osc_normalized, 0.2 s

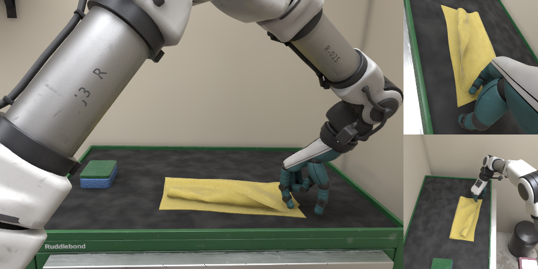R 610 -566 20, -10 -11 -99, 70 70 -15, 26, tips 15 18 124, 15 75 126, 6 44 74, -10 40 66. Camera 47 -321 324, 96 -7 -28, -6 -100 3

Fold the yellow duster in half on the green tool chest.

[0.002, -0.002, 0.006, 0.000, 0.000, 0.000, 0.46, 0.000, 0.000, 0.000, 0.000, 0.000, 0.000, 0.000, 0.000, 0.000, 0.000, 0.000, 0.000]
